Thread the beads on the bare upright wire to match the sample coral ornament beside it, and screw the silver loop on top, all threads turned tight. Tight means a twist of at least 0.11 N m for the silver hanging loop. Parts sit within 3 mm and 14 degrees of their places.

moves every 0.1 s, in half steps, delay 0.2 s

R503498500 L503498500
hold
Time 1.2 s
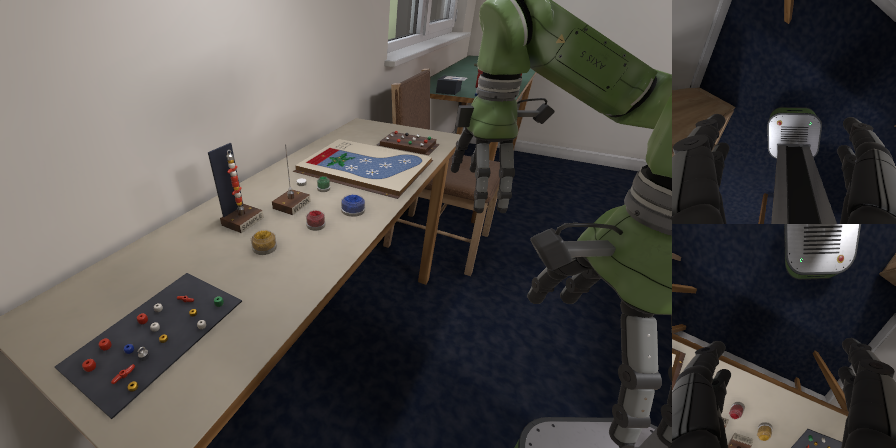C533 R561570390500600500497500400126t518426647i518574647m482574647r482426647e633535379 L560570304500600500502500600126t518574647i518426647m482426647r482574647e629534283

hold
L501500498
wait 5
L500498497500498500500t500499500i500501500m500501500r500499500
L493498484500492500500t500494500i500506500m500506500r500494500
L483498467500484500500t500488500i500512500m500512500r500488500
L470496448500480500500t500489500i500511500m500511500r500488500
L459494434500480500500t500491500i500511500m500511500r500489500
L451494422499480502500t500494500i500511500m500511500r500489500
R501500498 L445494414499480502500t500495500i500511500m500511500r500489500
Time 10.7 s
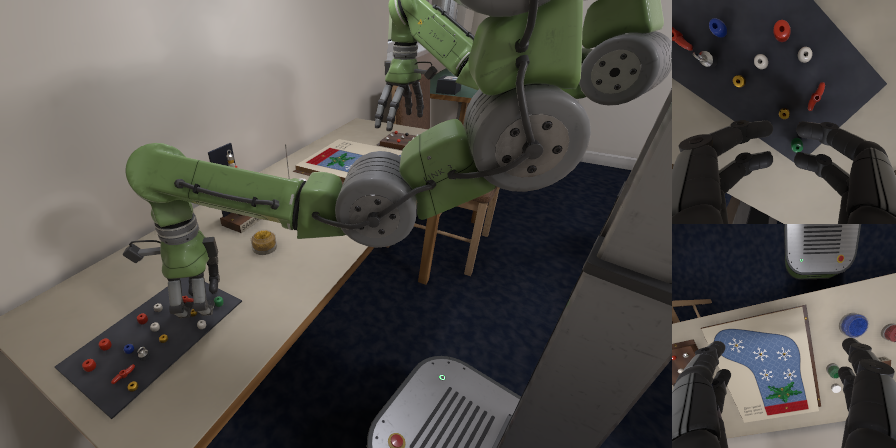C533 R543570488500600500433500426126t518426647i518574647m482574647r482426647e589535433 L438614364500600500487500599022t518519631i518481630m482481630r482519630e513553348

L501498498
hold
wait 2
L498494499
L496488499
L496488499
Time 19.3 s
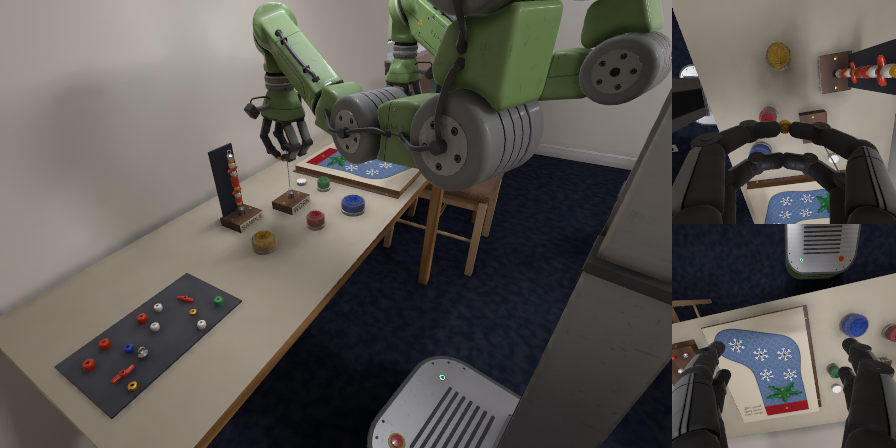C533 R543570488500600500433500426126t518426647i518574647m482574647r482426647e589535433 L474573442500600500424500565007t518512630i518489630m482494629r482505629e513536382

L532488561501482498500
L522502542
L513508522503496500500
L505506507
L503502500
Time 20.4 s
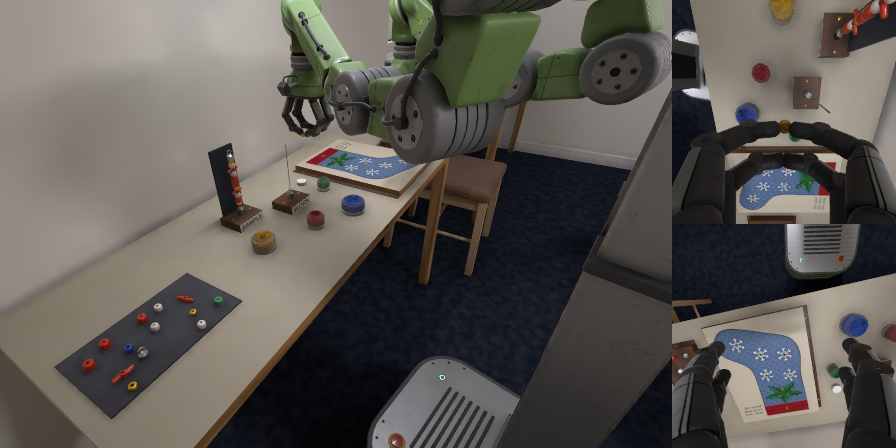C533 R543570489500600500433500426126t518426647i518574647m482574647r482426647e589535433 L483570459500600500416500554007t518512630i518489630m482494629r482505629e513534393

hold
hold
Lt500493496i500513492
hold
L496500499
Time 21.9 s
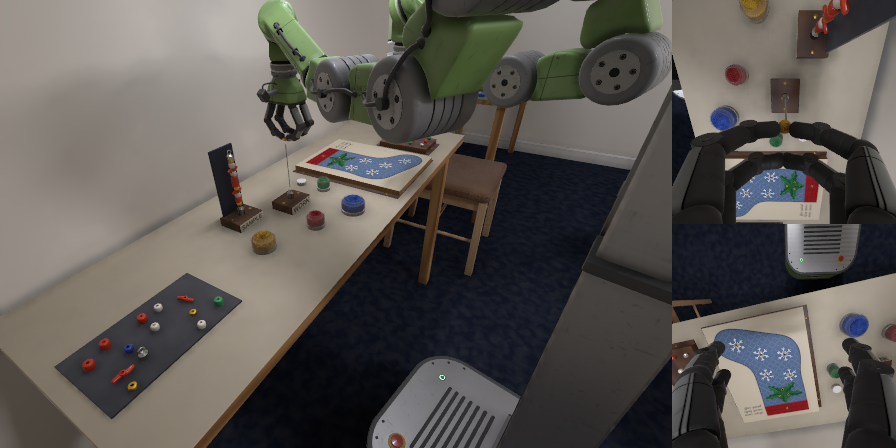C533 R543570489500600500433500426126t518426647i518574647m482574647r482426647e589535433 L470575466500600500416500554007t518512630i518489630m482494629r482505629e506531400

hold
L503502497
L503506497
L503508497
L500508497
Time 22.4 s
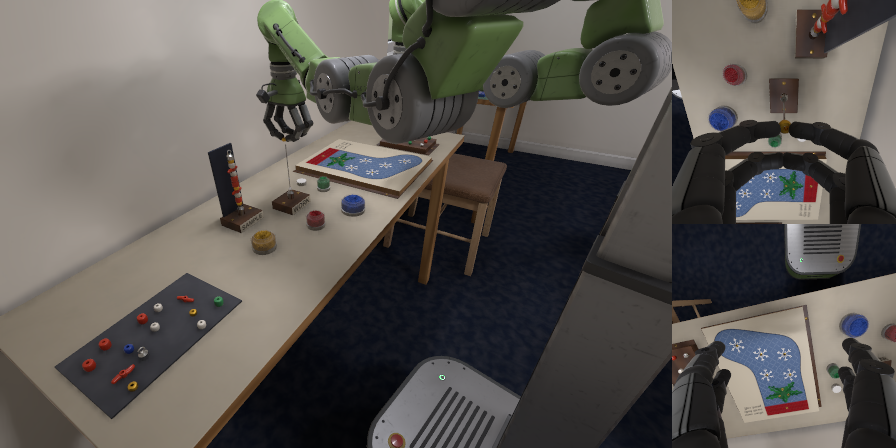C533 R543570489500600500433500426126t518426647i518574647m482574647r482426647e589535433 L470576466500600500416500554007t518512630i518489630m482494629r482505629e506531400

L500508497
L501508498
L503504497
hold
hold
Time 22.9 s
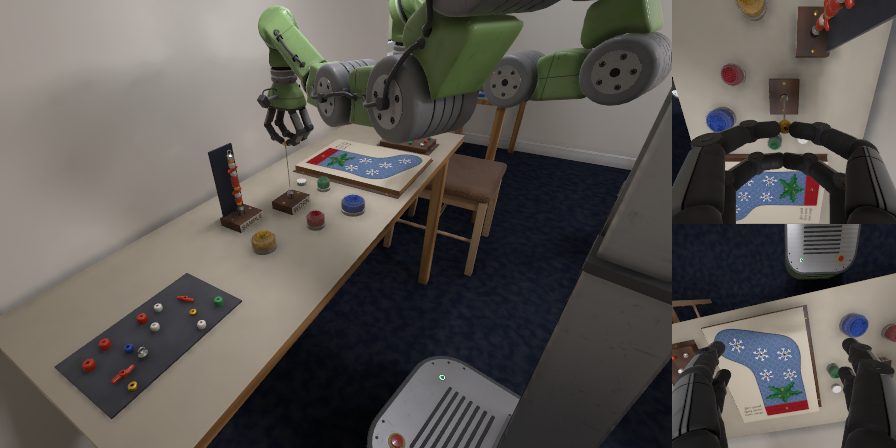C533 R543570489500600500433500426126t518426647i518574647m482574647r482426647e589535433 L470578466500600500416500554007t518512630i518489630m482494629r482505629e506533399

hold
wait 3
L503510497
L503524497
L503544497
L501558498
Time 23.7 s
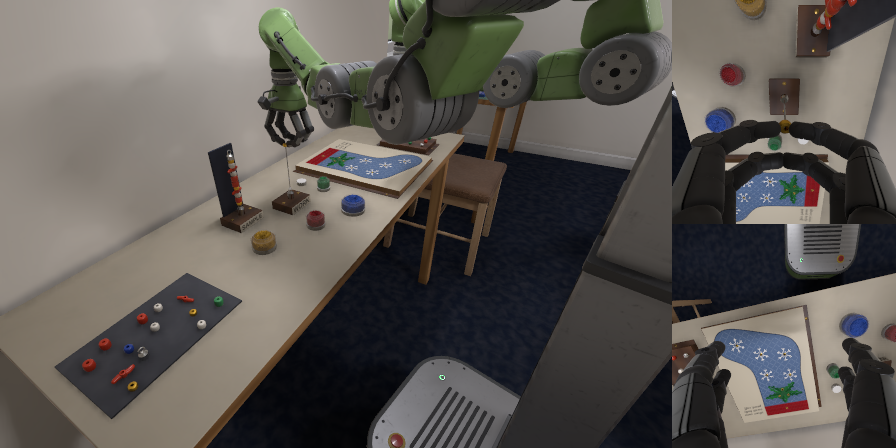C533 R543570489500600500433500426126t518426647i518574647m482574647r482426647e589535433 L470579466500600500416499555007t518512630i518489630m482494629r482505629e506533399

L501562496
L501554496
L501538496
L501522498t500495497i500510494m500509495r500491495
Lt500498499i500504498m500503498r500497498
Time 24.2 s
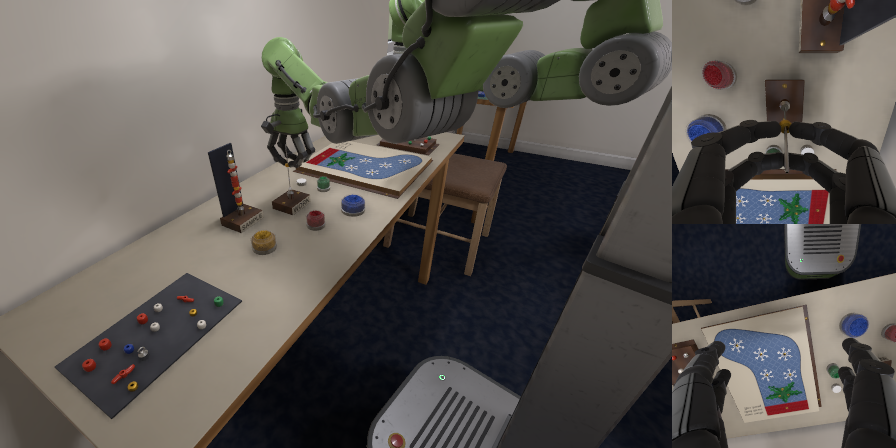C533 R543570489500600500433500426126t518426647i518574647m482574647r482426647e589535433 L470594466500600500416500555007t518512630i518489630m482494629r482505629e507540398

Lt500501500i500499500m500499500r500501500
Lt500502500
Lt500502500i500498500m500498500r500502500
L500500497t500506500i500493500m500491500r500510500
Lt500508500i500490500m500487500r500513500
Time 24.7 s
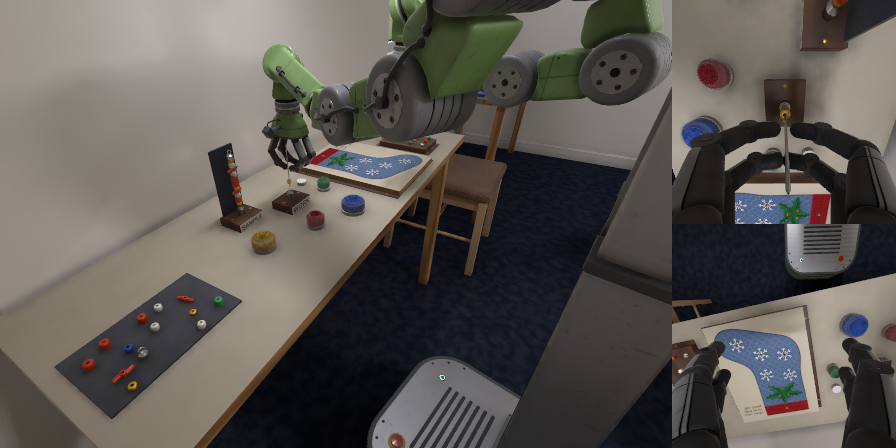C533 R543570488500600500433500426126t518426647i518574647m482574647r482426647e589535433 L470595466500600500416500554009t518514630i518488630m482492630r482507630e507540398

Lt500506501i500493501m500489501r500512501
hold
Li500499500
hold
hold
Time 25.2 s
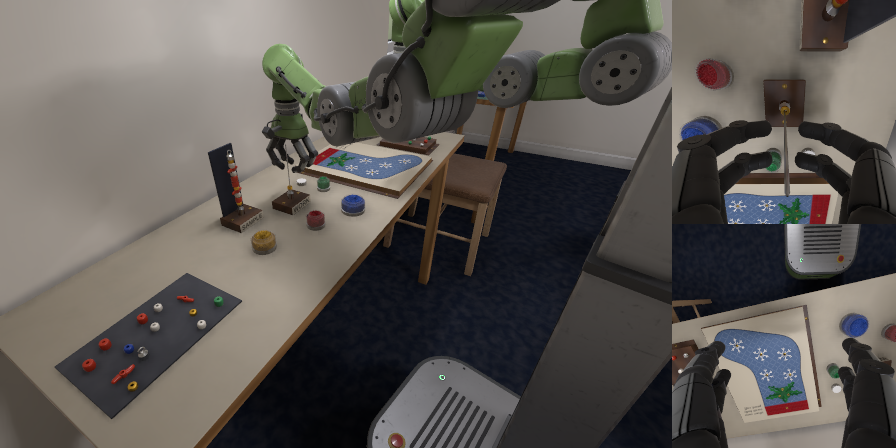C533 R543570489500600500433500426126t518426647i518574647m482574647r482426647e589535433 L470595466500600500416500554026t518522631i518480631m482480630r482520631e507540398

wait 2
L501480496
L501458496
L501434498
L500420494
L497420473
L491434445
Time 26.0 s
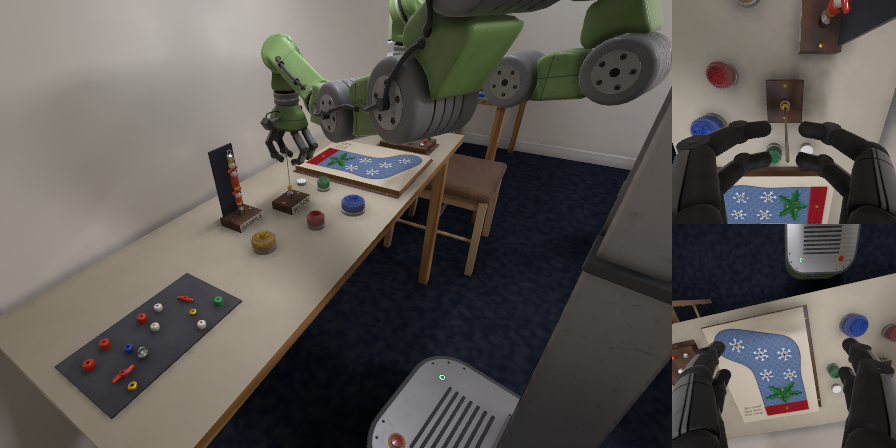C533 R543570489500600500433500426126t518426647i518574647m482574647r482426647e589535433 L470586466499600501416499554026t518521631i518479630m482480631r482521631e507536398

L482466416
L476498395
L474518386
L471524389
L466528392
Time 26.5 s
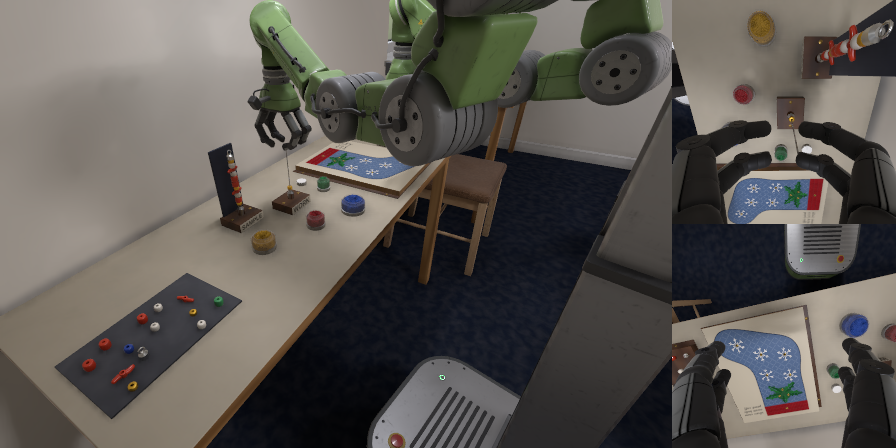C533 R543570488500600500433500426126t518426647i518574647m482574647r482426647e589535433 L466576448499600501416499554026t518521631i518479630m482480631r482521631e508538384

L462530394
L458528395
L452528399
L446530404
L440530407
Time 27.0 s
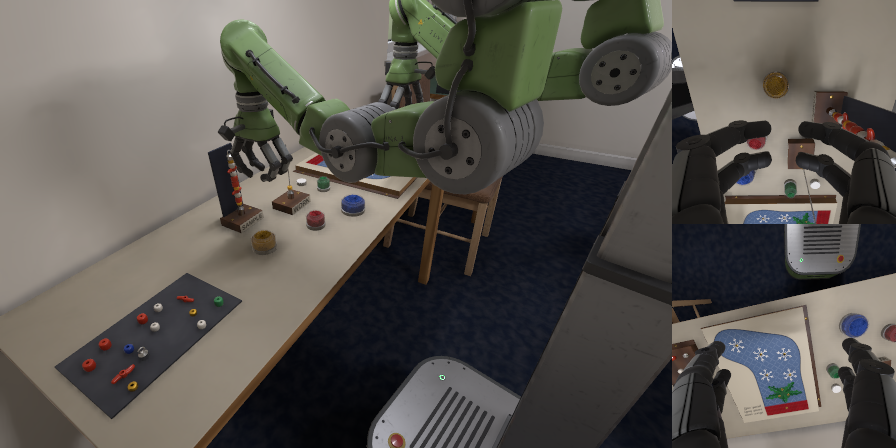C533 R543570488500600500433500426126t518426647i518574647m482574647r482426647e589535433 L458582424500600501416499554026t518521631i518479630m482480631r482521631e510543371

L438530410
L436530411
L436528411
L436528411
L435528413
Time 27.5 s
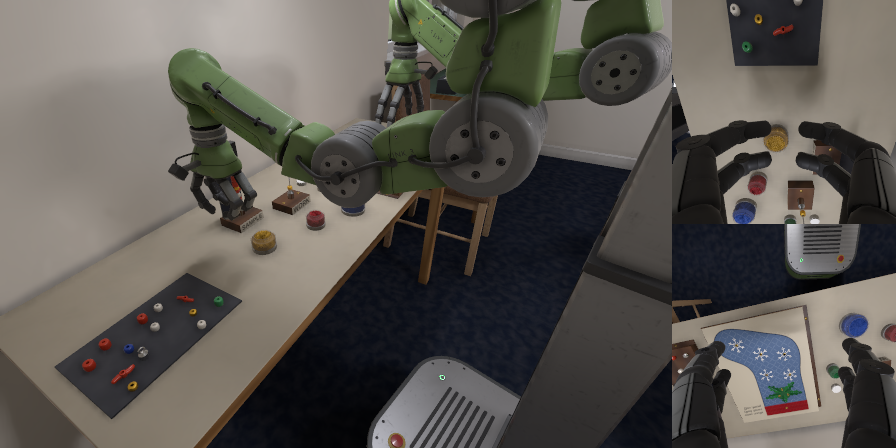C533 R543570488500600500433500426126t518426647i518574647m482574647r482426647e589535433 L442590400500600501416500554026t518521631i518479630m482480631r482521631e506547361

L435528413
L435528413e464490477
L436528411
L436528411
L438528413
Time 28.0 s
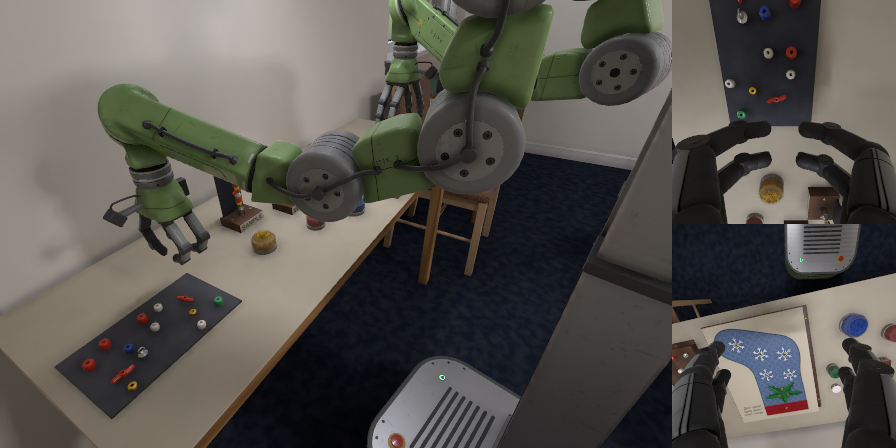C533 R543570488500600500433500426126t518426647i518574647m482574647r482426647e589535433 L423599375501600501416500554026t518521631i518479630m482480631r482521631e496546354

L438526418
L443528425
L456530441
L470532458
L487528478
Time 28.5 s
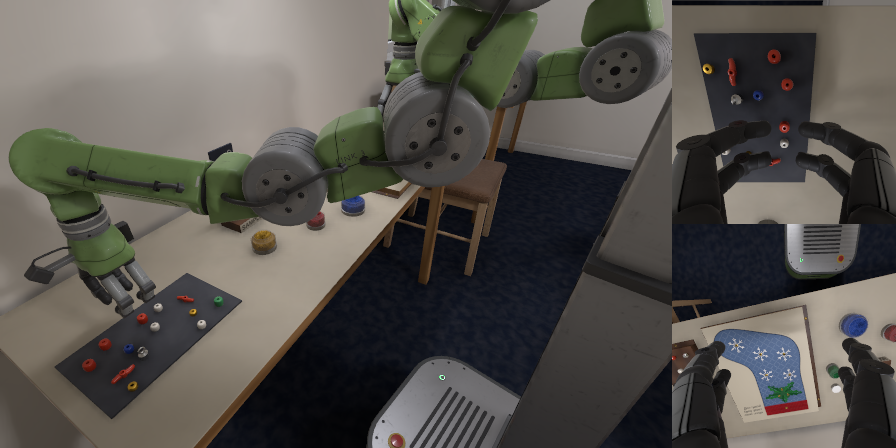C533 R542570488500600500433500426126t518426647i518574647m482574647r482426647e589535433 L408606355501600501416500554026t518521631i518479630m482480631r482521631e485544348

L498520493
L502508501
hold
L502498501
hold
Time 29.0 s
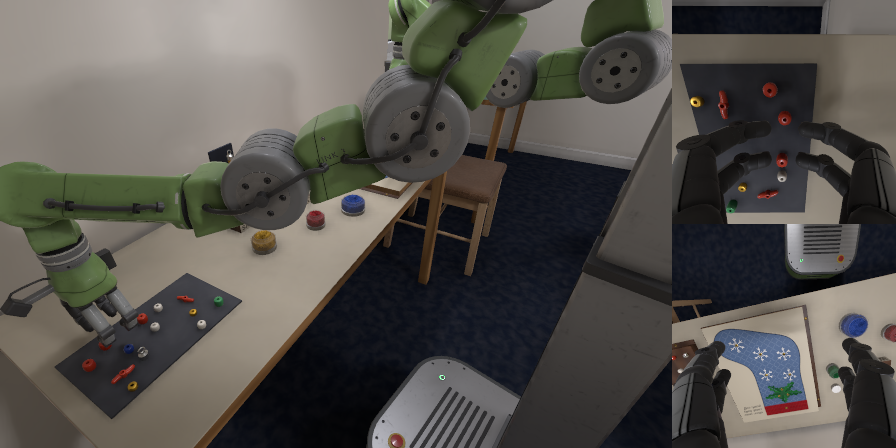C533 R543570488500600500433500426126t518426647i518574647m482574647r482426647e589535433 L404612349500600500416500554026t518521631i518479630m482480631r482521631e481543346

L503500500
L503508500
L503518500
L503530500
L502536501
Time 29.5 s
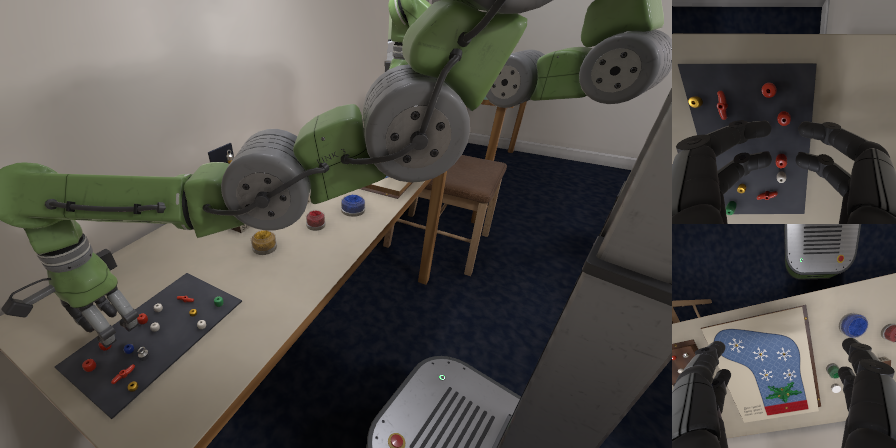C533 R542570488500600500433500426126t518426647i518574647m482574647r482426647e589535433 L404614349500600500416500554026t518521631i518479630m482480631r482521631e481544346

L503530500
L503516500
hold
hold
Lt500496500i500503500m500503500r500497500
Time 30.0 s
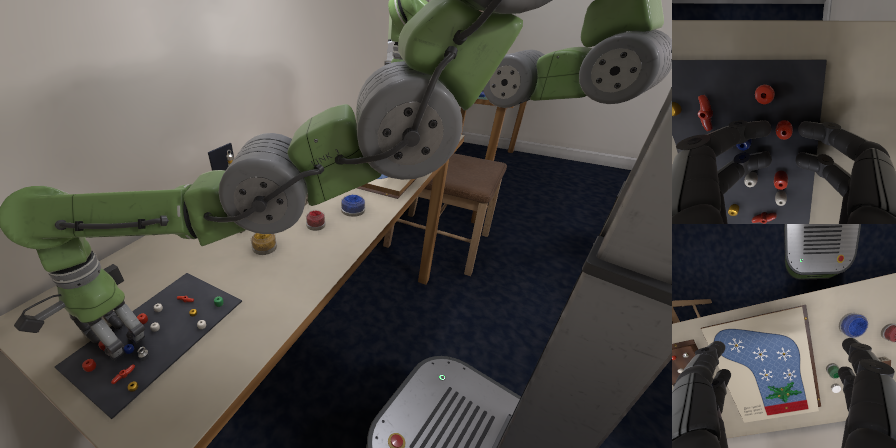C533 R542570488500600500433500426126t518426647i518574647m482574647r482426647e589535433 L404621349500600500416500554026t518521631i518479630m482480631r482521631e480545346

Lt500494500i500505500m500505500r500495500
Lt500494500m500505500r500495500
Li500505500m500505500r500495500
Lt500498500i500505500m500505500r500495500
Lt500497500i500505500m500505500r500495500
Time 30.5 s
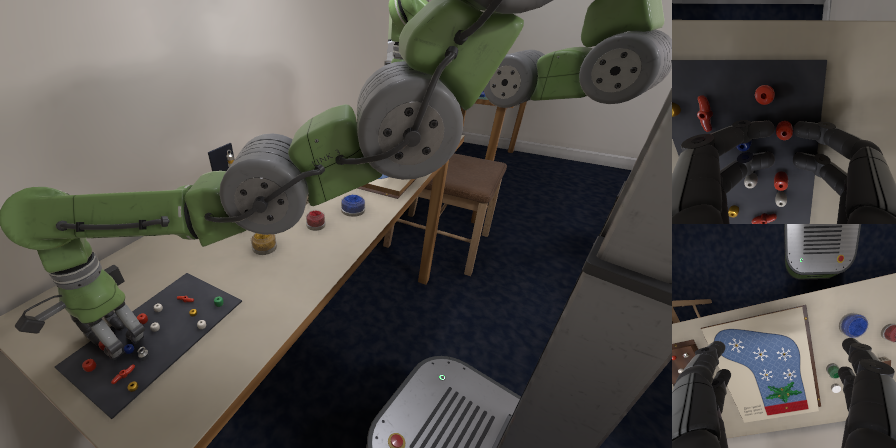C533 R543570488500600500433500426126t518426647i518574647m482574647r482426647e589535433 L404621349500600500416500554017t518516631i518483630m482483631r482517631e480545346

Lt500502500i500499500m500505500r500495500
Lm500505500r500495500
Lm500505500r500495500
Lm500505500r500495500
Lt500498499i500502499m500501499r500499499
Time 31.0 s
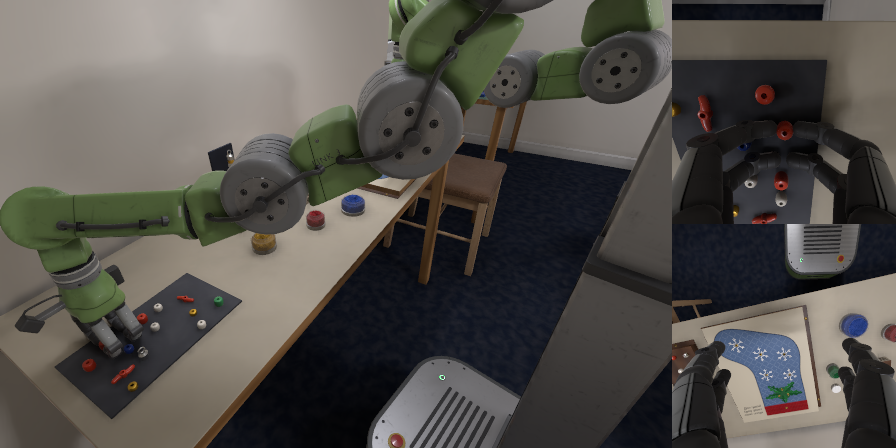C533 R543570488500600500433500426126t518426647i518574647m482574647r482426647e589535433 L404621349500600500416500554015t518516631i518485631m482491631r482509631e480545346

Lt500495498i500506497m500504497r500496497
Lt500494498i500508497m500506496r500494496
L502498501
Lt500495498
hold
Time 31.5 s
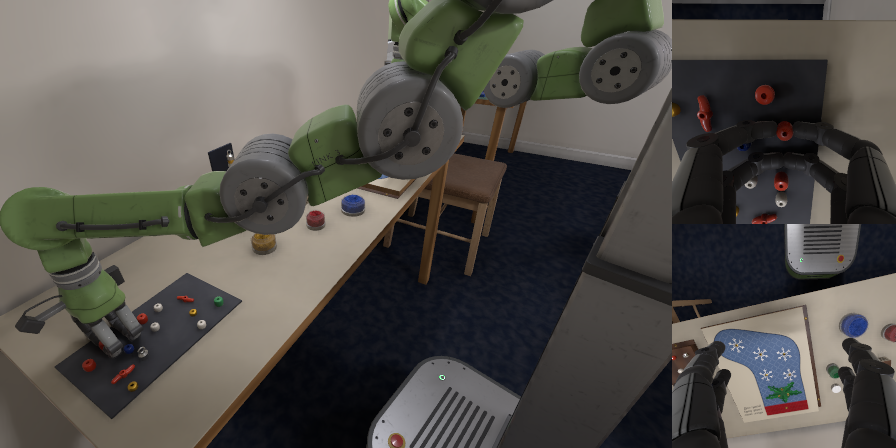C533 R542570488500600500433500426126t518426647i518574647m482574647r482426647e589535433 L404621349500600500416500554011t518514630i518487630m482494630r482506630e480545346

hold
Li500507497
hold
L504498501
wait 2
L502498501
hold
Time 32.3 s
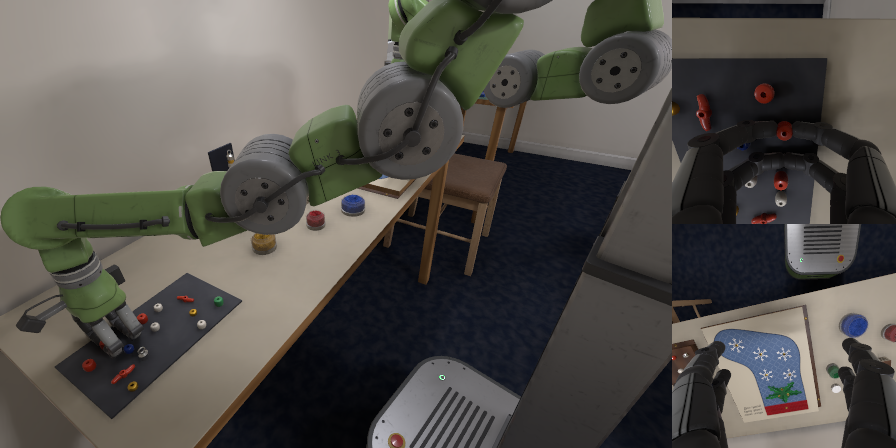C533 R543570488500600500433500426126t518426647i518574647m482574647r482426647e589535433 L404621350500600500416500554011t518514630i518487630m482494629r482506630e480545346

L503496500
L503480500
L504458501
L509436511
L520428523
L539438549
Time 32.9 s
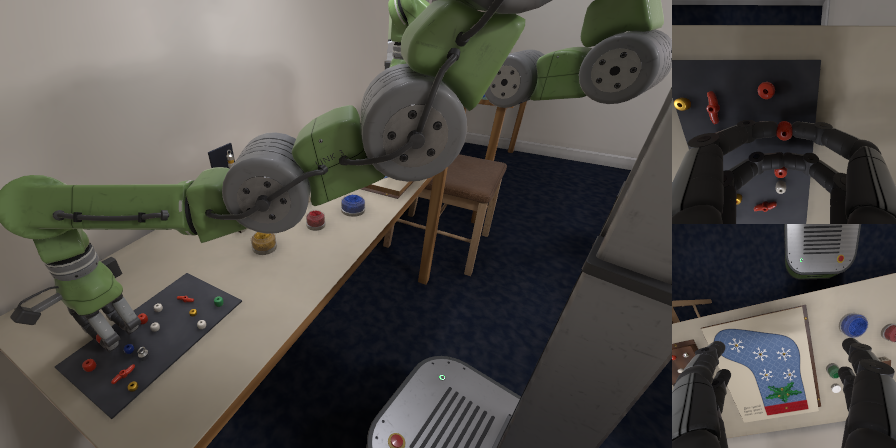C533 R542570488500600500433500426126t518426647i518574647m482574647r482426647e589535433 L404616350500600500416499554011t518514630i518487630m482494629r482506630e481545346

L558456573
L569468588
L571472590
L571474590
L571474590
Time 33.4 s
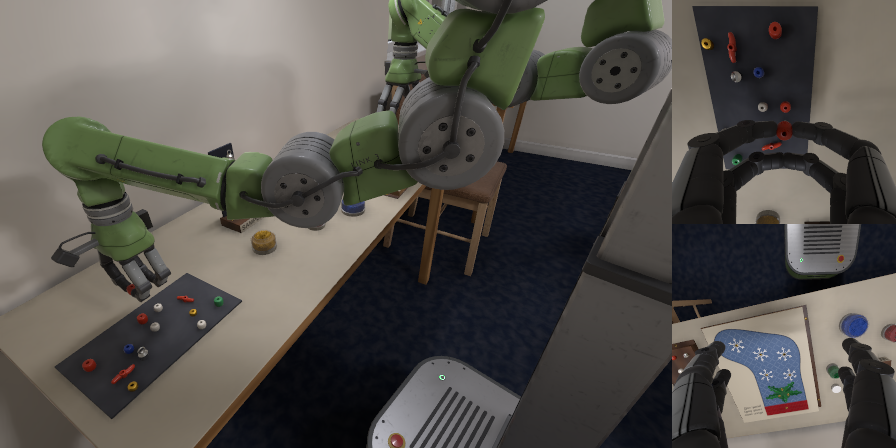C533 R543570488500600500433500426126t518426647i518574647m482574647r482426647e589535433 L418602368499600500416499554011t518514630i518487630m482494629r482506630e494547352

L570474591
L571476590
L571476590
L571476590
L568474590
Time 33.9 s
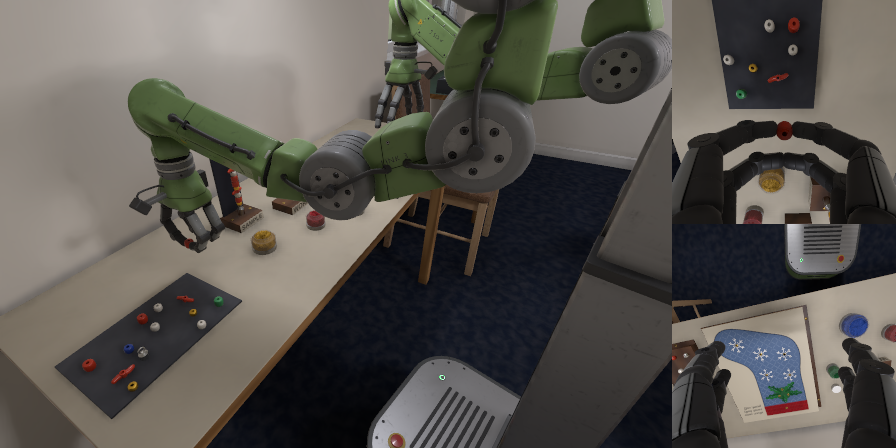C533 R543570488500600500433500426126t518426647i518574647m482574647r482426647e589535433 L436596391499600500416499554011t518514630i518487630m482494629r482506630e505548359

L568474590
L566474588
L565472590
L560468593
L554468594
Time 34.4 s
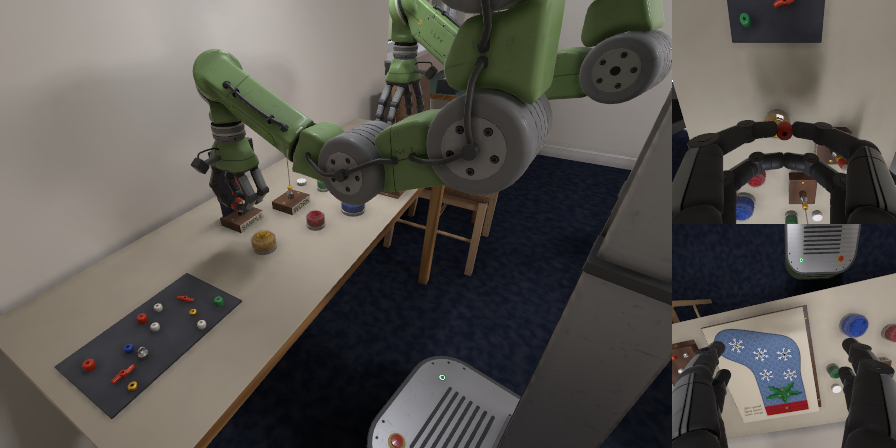C533 R543570488500600500433500426126t518426647i518574647m482574647r482426647e589535433 L453589415499600500416499554011t518514630i518487630m482494629r482506630e510547366

L547464596
L542462599
L532458601
L526456601
L523460599
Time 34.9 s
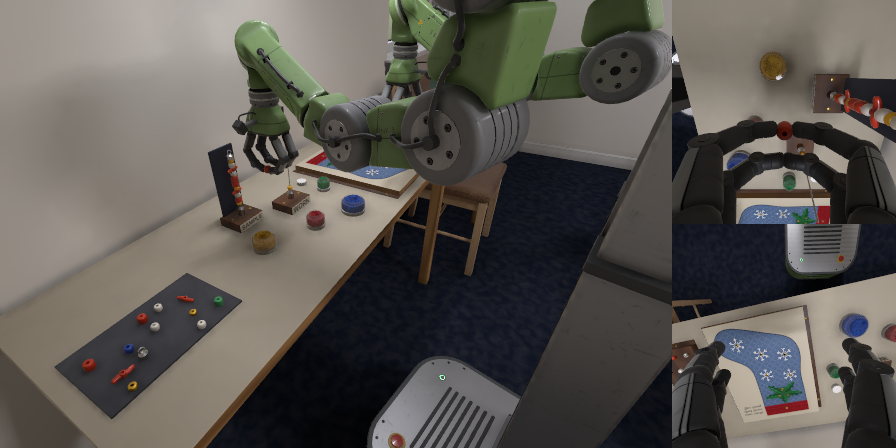C533 R543570488500600500433500426126t518426647i518574647m482574647r482426647e589535433 L465580441499600500416500554011t518514630i518487630m482494629r482506630e509540381

L521466592
L517480578
L515494560
L508506536
L503510515
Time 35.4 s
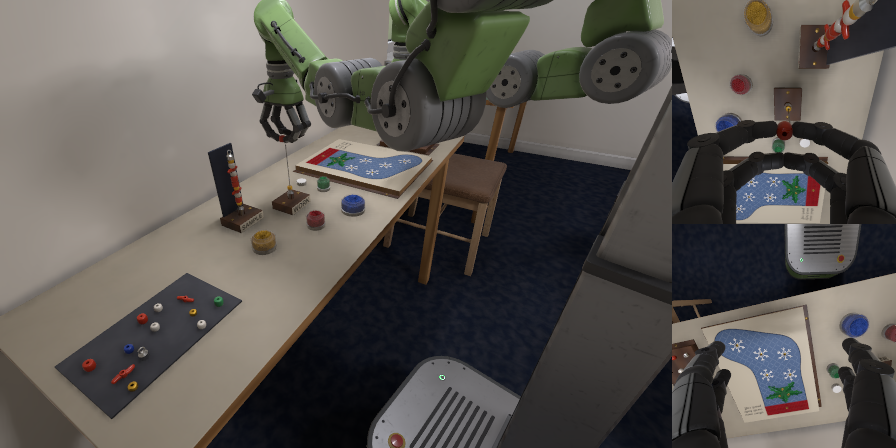C533 R543570489500600500433500426126t518426647i518574647m482574647r482426647e589535433 L470574463500600499416500554011t518514630i518487630m482494629r482506630e506531398

L500506503
hold
hold
hold
hold
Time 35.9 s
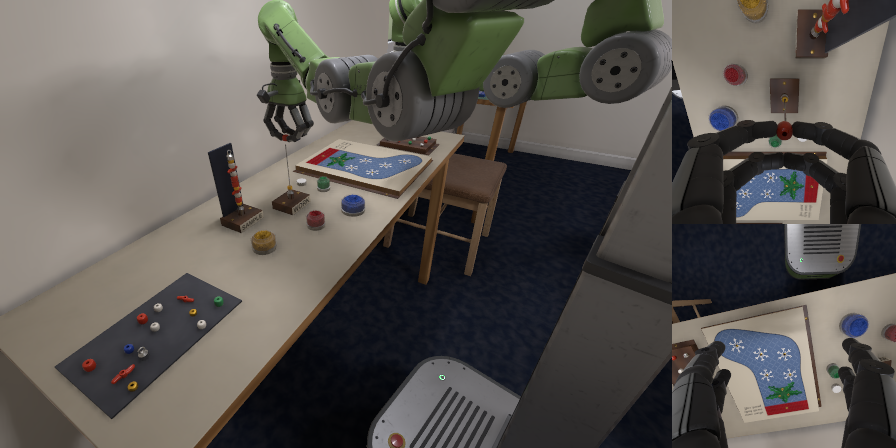C533 R543570488500600500433500426126t518426647i518574647m482574647r482426647e589535433 L470575466500600500416500554011t518514630i518487630m482494629r482506630e506531400

hold
L498500496
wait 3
L500500497
L498504496
L498506496
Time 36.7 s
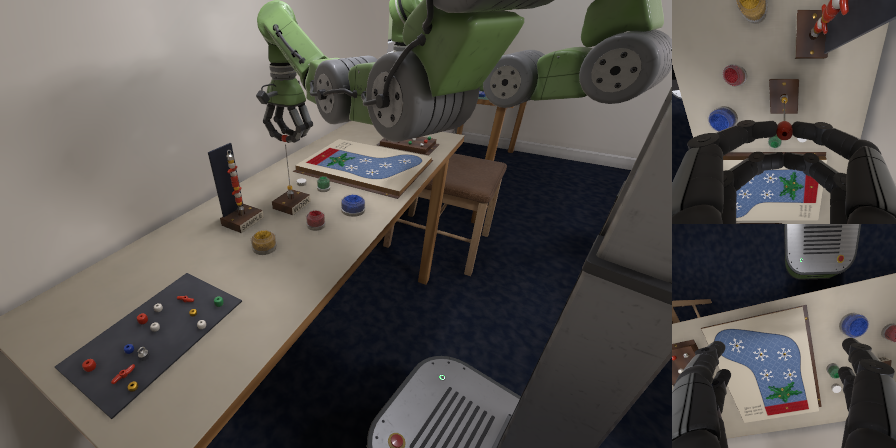C533 R543570489500600500433500426126t518426647i518574647m482574647r482426647e589535433 L470576466500600500416500554011t518514630i518487630m482494629r482506630e506531399

L501506496
L503508497
L503508497
hold
L500500497
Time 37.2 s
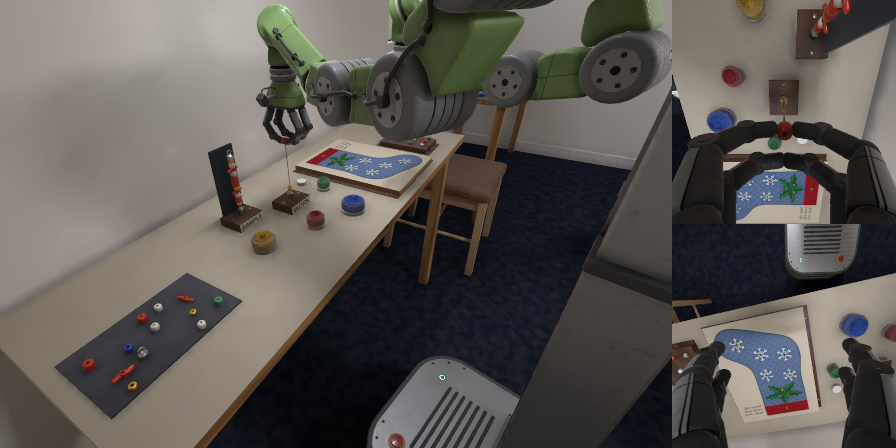C533 R543570489500600500433500426126t518426647i518574647m482574647r482426647e589535433 L470577465500600500416500554011t518514630i518487630m482494629r482506630e506532399

L500500497
hold
L501500498
L501510498
L500524497
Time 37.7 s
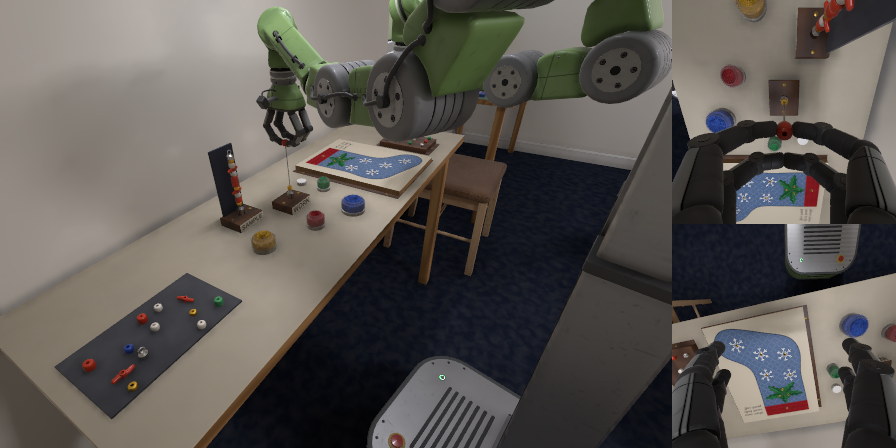C533 R543570489500600500433500426126t518426647i518574647m482574647r482426647e589535433 L470578466500600500416500554011t518514630i518487630m482494629r482506630e506533399

L501544496
L500558497
L501560498
L501552498
L503536497
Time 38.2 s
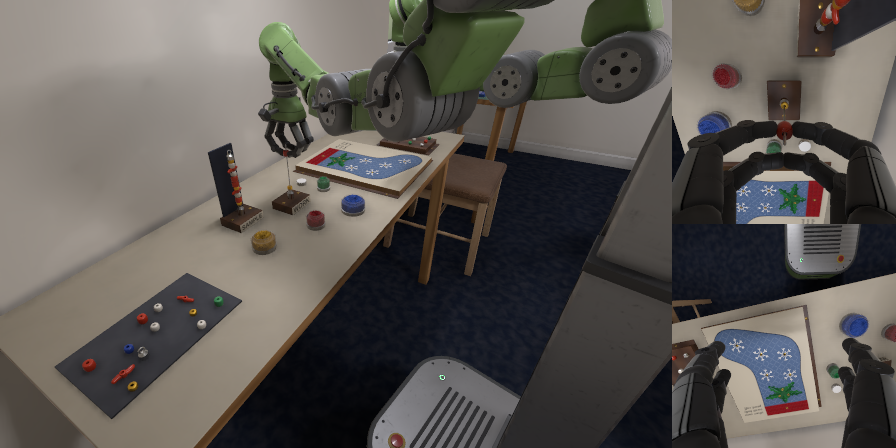C533 R543570488500600500433500426126t518426647i518574647m482574647r482426647e589535433 L470589466500600500416500554011t518514630i518487630m482494629r482506630e507538398

L501520496t500497498i500505498m500504498r500496498
L501508496t500499499i500502499m500501499r500499499
L500502497t500501500i500499500m500499500r500501500
Lt500501500m500499500r500501500
Lt500502500i500498500m500498500r500502500
